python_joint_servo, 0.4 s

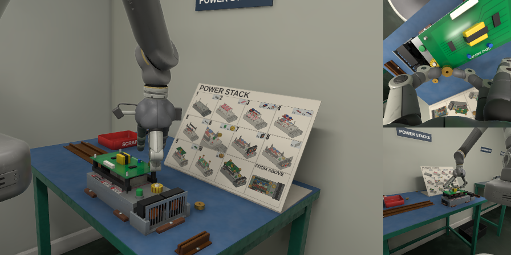R joints 56 26 46 127 -42 45 -41, 463 -108 105, 0 0 -100, 74 67 0, 22, tips 0 -24 158, 30 122 160, 0 21 160, -30 124 157. Torso joints 748. Base. Camera -133 -564 391, 84 49 -24, 52 -85 6
arm.servo_j([0.972, 0.459, 0.802, 2.214, -0.741, 0.778, -0.723])
arm.gripper.move(0.022)
arm.move_thumb(0.000, -0.024, 0.158)
arm.move_index(0.030, 0.122, 0.160)
arm.move_middle(0.000, 0.021, 0.160)
arm.move_ring(-0.030, 0.124, 0.157)
torso.move(0.748)
base.move(0.000, 0.000, 0.000)

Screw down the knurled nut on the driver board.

arm.servo_j([0.946, 0.448, 0.771, 2.215, -0.713, 0.769, -0.611])
arm.gripper.move(0.004)
arm.move_thumb(0.000, -0.018, 0.155)
arm.move_index(0.030, 0.111, 0.168)
arm.move_middle(0.000, 0.008, 0.155)
arm.move_ring(-0.030, 0.113, 0.166)
